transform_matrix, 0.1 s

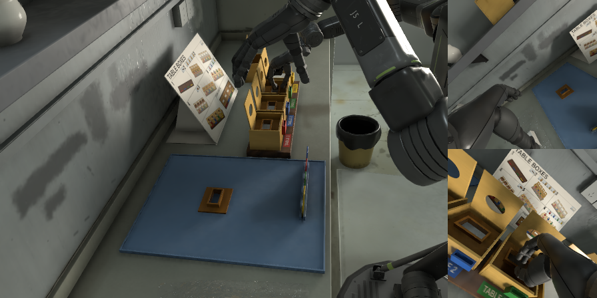R 516 -449 103, 7 2 -100, 100 6 7, 11, tips 15 34 124, 23 60 125, 7 60 126, -10 40 65, -21 39 59. L 433 290 473, 0 0 -100, -100 0 0, 96, tips 15 12 123, 21 -106 124, 4 -106 125, -13 -107 122, -28 -104 102. Base. Camera 332 990 793, 24 -80 -56, -97 -23 -9
right matrix: -0.062 0.995 0.073 0.516 0.998 0.061 0.018 -0.449 0.014 0.074 -0.997 0.103; gripper: 0.011; thumb: 0.015 0.034 0.124; index: 0.023 0.060 0.125; middle: 0.007 0.060 0.126; ring: -0.010 0.040 0.065; little: -0.021 0.039 0.059
left matrix: 0.000 -1.000 -0.001 0.433 -1.000 0.000 0.001 0.290 -0.001 0.001 -1.000 0.473; gripper: 0.096; thumb: 0.015 0.012 0.123; index: 0.021 -0.106 0.124; middle: 0.004 -0.106 0.125; ring: -0.013 -0.107 0.122; little: -0.028 -0.104 0.102
base: 0.000 0.000 0.000

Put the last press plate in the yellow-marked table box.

right matrix: -0.062 0.995 0.072 0.516 0.998 0.061 0.018 -0.449 0.014 0.073 -0.997 0.107; index: 0.024 0.059 0.125; middle: 0.007 0.060 0.125; ring: -0.010 0.040 0.066; little: -0.021 0.039 0.060
base: 0.000 0.000 -0.001
